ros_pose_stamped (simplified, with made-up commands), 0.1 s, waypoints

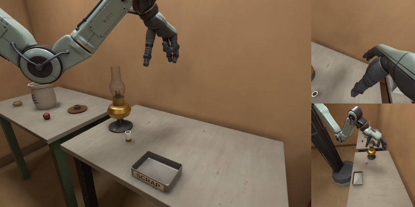R 683 -209 366, 0 0 -100, 100 0 0, 115, tips 19 -13 147, 30 125 149, 8 126 150, -13 48 81. Camera 212 -694 463, 63 68 -38, 73 -68 -1
pose: {position: {x: 0.6833, y: -0.2094, z: 0.3655}, orientation: {x: 0.707, y: 0.707, z: 0.000, w: 0.000}}
gripper: {position: 0.1152}
thumb: {thumb_x: 0.0194, thumb_y: -0.0130, thumb_z: 0.1475}
index: {index_x: 0.0304, index_y: 0.1250, index_z: 0.1492}
middle: {middle_x: 0.0080, middle_y: 0.1257, middle_z: 0.1499}
ring: {ring_x: -0.0130, ring_y: 0.0483, ring_z: 0.0809}

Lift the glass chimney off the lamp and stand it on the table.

pose: {position: {x: 0.6755, y: -0.1819, z: 0.3682}, orientation: {x: 0.707, y: 0.707, z: 0.000, w: 0.000}}
gripper: {position: 0.1031}
thumb: {thumb_x: 0.0195, thumb_y: -0.0041, thumb_z: 0.1486}
index: {index_x: 0.0303, index_y: 0.1135, index_z: 0.1499}
middle: {middle_x: 0.0080, middle_y: 0.1168, middle_z: 0.1499}
ring: {ring_x: -0.0129, ring_y: 0.0483, ring_z: 0.0801}
